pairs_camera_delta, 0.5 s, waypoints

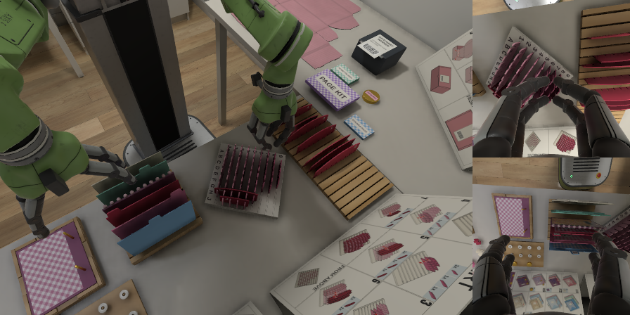R -250 62 448, -4 51 86, 78 -52 34, 126, tips 18 -74 147, 18 74 147, -18 74 147, -18 -74 147. L 81 -46 667, -1 60 80, 90 -35 27, 5, tips 19 11 147, 18 -10 146, -18 -11 146, -18 10 147. Base. Camera 654, 4 -51 -86

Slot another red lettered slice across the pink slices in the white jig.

R: position x=+0 y=+0 z=+0 rotation rx=-0.1 ry=-0.1 rz=+0.0 | L: position x=+52 y=-60 z=+43 rotation rx=-1.5 ry=+23.7 rz=+38.0 grip=+1 thumb thumb_x=+0 thumb_y=+0 thumb_z=+0 index index_x=+0 index_y=+0 index_z=+0 middle middle_x=+0 middle_y=+0 middle_z=+0 ring ring_x=+0 ring_y=+1 ring_z=+0 | base forward=+0 left=+0 turn_left=+0.0
